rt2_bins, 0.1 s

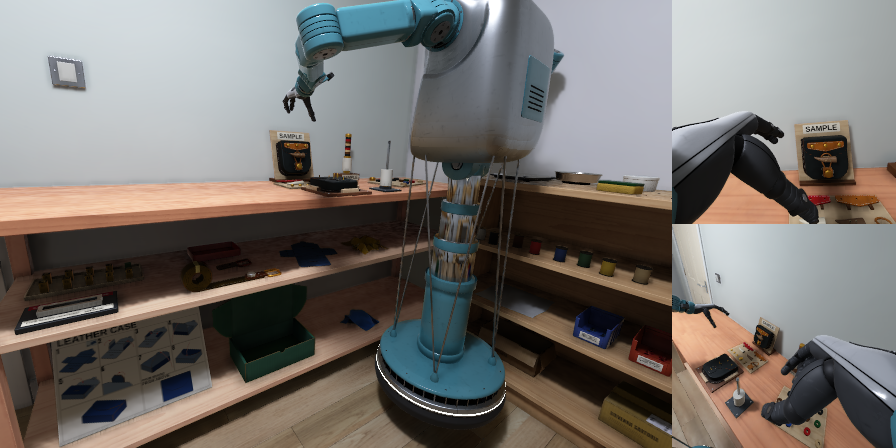R 298 -299 1324, -12 48 -87, 97 24 0, 32, tips 15 14 125, 15 79 125, 6 44 74. L 549 271 1114, 42 -54 -73, -91 -27 -31, 96, tips 15 12 123, 21 -106 124, 4 -106 125. Base. Camera -470 998 996, 71 -66 -24, -67 -74 5

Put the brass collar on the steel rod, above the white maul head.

0 128 128 128 128 128 128 170 128 128 128 128 128 128 128 128 128 126 99 125 133 133 117 0 128 128 128 128 128 128 128 128 128 128 128 128
